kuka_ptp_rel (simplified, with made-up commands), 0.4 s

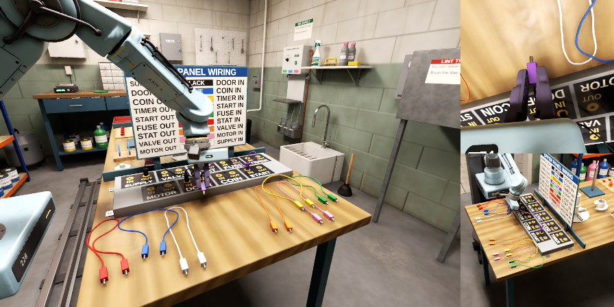R joints 18 41 25 96 -60 67 -71, 590 -76 81, -5 -31 -95, -99 14 1, 11. Torso joints 446. Base. Camera 445 -574 358, 40 85 -35, 91 -42 1

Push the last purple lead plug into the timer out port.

PTP_REL {A1 1.97, A2 5.17, A3 7.09, A4 -14.44, A5 9.82, A6 5.12, A7 -5.66}
GRIP(0.0)
